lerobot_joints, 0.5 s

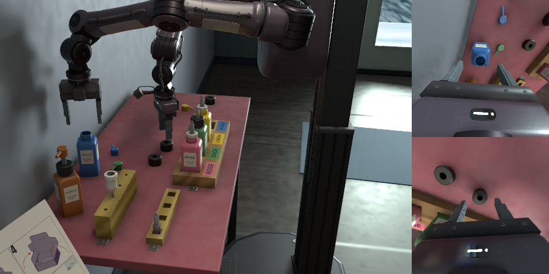R joints 97 6 -125 92 -55 5 -29, 436 -7 70, 0 0 -100, 42 -91 0, 66. L joints 100 7 -130 43 -69 34 50, 653 165 182, 0 0 -100, -98 -18 0, 79. Torso joints 770. Base. Camera 227 1405 762, 5 -89 -45, -100 -6 1
{"right_j1.pos": 96.7, "right_j2.pos": 5.7, "right_j3.pos": -125.0, "right_j4.pos": 91.8, "right_j5.pos": -55.3, "right_j6.pos": 5.2, "right_j7.pos": -28.9, "right_grip.pos": 60, "left_j1.pos": 99.9, "left_j2.pos": 6.5, "left_j3.pos": -129.7, "left_j4.pos": 42.9, "left_j5.pos": -69.0, "left_j6.pos": 34.4, "left_j7.pos": 49.7, "left_grip.pos": 72, "t1.pos": 769.6, "forward.pos": 0.0, "left.pos": 0.0, "turn_left.pos": 0.0}

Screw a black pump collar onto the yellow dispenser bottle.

{"right_j1.pos": 95.0, "right_j2.pos": 5.2, "right_j3.pos": -125.9, "right_j4.pos": 90.6, "right_j5.pos": -54.4, "right_j6.pos": 4.2, "right_j7.pos": -29.4, "right_grip.pos": 60, "left_j1.pos": 99.9, "left_j2.pos": 6.7, "left_j3.pos": -129.6, "left_j4.pos": 43.1, "left_j5.pos": -69.0, "left_j6.pos": 34.3, "left_j7.pos": 49.8, "left_grip.pos": 72, "t1.pos": 769.5, "forward.pos": 0.0, "left.pos": 0.0, "turn_left.pos": 0.0}
